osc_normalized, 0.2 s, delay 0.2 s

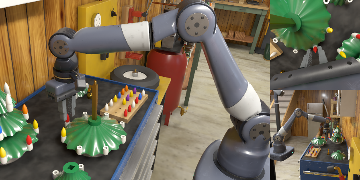R 559 262 83, 0 0 -100, 8 100 0, 21. Base. Camera 89 762 529, 40 -79 -46, -87 -49 9

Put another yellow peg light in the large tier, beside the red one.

[-0.019, -0.264, 0.067, 0.000, -0.002, 0.100, 0.61, 0.000, 0.000, 0.000]
